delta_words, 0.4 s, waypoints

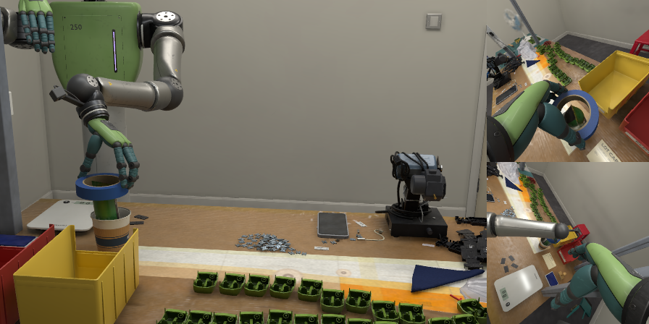R -496 94 1463, 0 100 0, 45 0 -89, 96, tips 15 -12 123, 21 106 124, 4 106 125, -13 107 122, -28 104 102. L -303 363 1201, -13 95 -27, -91 0 42, 96, tips 15 15 122, 21 -104 125, 4 -103 125, -12 -97 122, -28 -98 106. Camera 562, 0 26 97, 100 0 0

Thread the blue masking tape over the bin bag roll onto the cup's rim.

R right 0 L right 6 down 42 away 14 close 8t500476505i497514503m502511501r500501500
